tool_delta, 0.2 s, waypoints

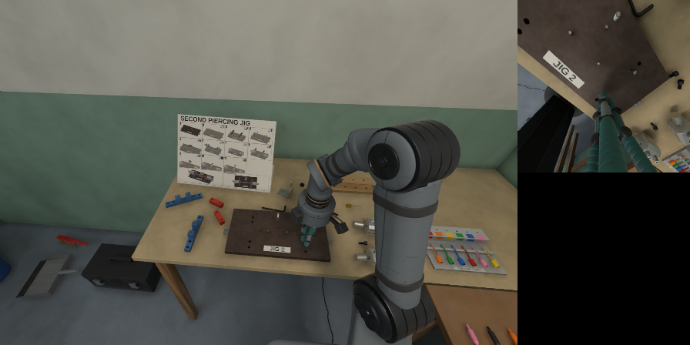R 158 659 416, 0 100 0, 8 0 100, 6. Base. Camera 710, 0 66 75, 100 0 0

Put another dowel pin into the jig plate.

R500501501500500500494 B500500500
